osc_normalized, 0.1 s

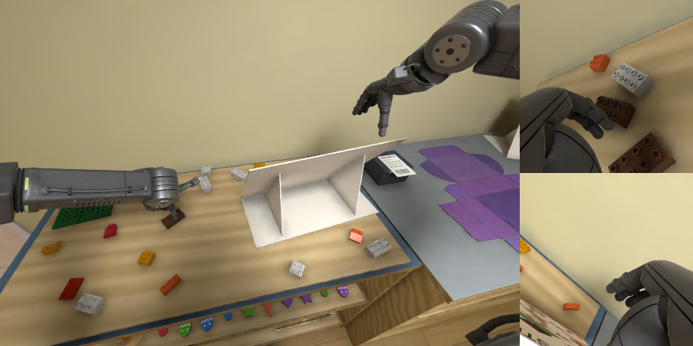R 503 -350 334, 0 0 -100, 100 0 0, 81, tips 13 -10 103, 18 89 104, 3 90 105, -11 90 102, -24 88 86. L 557 175 70, 0 0 -100, -80 -60 0, 56, tips 13 -4 105, 20 -72 105, 5 -73 105, -9 -34 55, -18 -33 50. Base. Head -12 43. Camera 135 -18 566, 72 -15 -68, -20 -98 0

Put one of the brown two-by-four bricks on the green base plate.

[0.000, 0.000, 0.000, 0.000, 0.000, 0.000, -1.00, 0.000, 0.000, 0.000, 0.000, 0.000, 0.000, 0.000, 0.000, 0.000, 0.000, 0.000, 0.000, 0.000, 0.000, 0.000, -0.001, -0.002, -0.048, 0.000, 0.000, 0.000, -0.21, 0.000, 0.000, 0.000, 0.000, 0.009, 0.000, 0.000, 0.009, 0.000, 0.000, 0.000, 0.000, 0.000, 0.000, 0.000, 0.000, 0.000, 0.000, 0.000, 0.000]
